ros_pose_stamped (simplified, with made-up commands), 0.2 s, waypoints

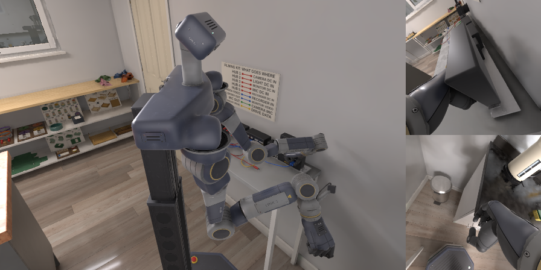R 428 -188 110, -4 22 -97, 46 -86 -21, 6, tips 17 32 106, 18 62 108, 6 43 74, -10 40 66, -22 39 59. L 501 353 58, 11 15 -98, 75 -66 -2, 13, tips 9 -35 123, 23 -62 126, 6 -64 125, -10 -43 56, -22 -41 51. Base. Camera 128 -697 835, -10 86 -49, 100 8 -5
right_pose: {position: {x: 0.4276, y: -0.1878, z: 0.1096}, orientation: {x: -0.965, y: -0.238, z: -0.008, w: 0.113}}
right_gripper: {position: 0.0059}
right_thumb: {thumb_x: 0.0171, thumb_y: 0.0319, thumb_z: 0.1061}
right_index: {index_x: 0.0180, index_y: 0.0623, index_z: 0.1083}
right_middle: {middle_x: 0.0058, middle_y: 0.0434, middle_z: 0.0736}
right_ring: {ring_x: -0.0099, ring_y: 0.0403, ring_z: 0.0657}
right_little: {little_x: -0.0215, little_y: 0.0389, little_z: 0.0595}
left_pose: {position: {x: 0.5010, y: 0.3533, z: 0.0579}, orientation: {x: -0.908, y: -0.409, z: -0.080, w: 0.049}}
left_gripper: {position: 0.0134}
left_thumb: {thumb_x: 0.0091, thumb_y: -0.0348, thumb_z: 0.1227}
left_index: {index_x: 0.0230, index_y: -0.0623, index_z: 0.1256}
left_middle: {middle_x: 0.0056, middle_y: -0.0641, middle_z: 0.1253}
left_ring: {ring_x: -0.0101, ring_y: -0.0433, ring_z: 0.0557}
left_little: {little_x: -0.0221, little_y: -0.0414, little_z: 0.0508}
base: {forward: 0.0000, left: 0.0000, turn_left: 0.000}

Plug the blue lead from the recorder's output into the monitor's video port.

right_pose: {position: {x: 0.4294, y: -0.1867, z: 0.1089}, orientation: {x: -0.965, y: -0.238, z: -0.007, w: 0.112}}
right_gripper: {position: 0.0055}
right_thumb: {thumb_x: 0.0164, thumb_y: 0.0318, thumb_z: 0.1060}
right_index: {index_x: 0.0179, index_y: 0.0619, index_z: 0.1082}
right_middle: {middle_x: 0.0057, middle_y: 0.0436, middle_z: 0.0739}
right_ring: {ring_x: -0.0099, ring_y: 0.0402, ring_z: 0.0651}
right_little: {little_x: -0.0213, little_y: 0.0388, little_z: 0.0595}
left_pose: {position: {x: 0.5015, y: 0.3534, z: 0.0572}, orientation: {x: -0.909, y: -0.404, z: -0.089, w: 0.047}}
left_gripper: {position: 0.0005}
left_thumb: {thumb_x: 0.0181, thumb_y: -0.0619, thumb_z: 0.1107}
left_index: {index_x: 0.0211, index_y: -0.0452, index_z: 0.1195}
left_middle: {middle_x: 0.0054, middle_y: -0.0480, middle_z: 0.1178}
left_ring: {ring_x: -0.0103, ring_y: -0.0436, ring_z: 0.0556}
left_little: {little_x: -0.0218, little_y: -0.0414, little_z: 0.0507}
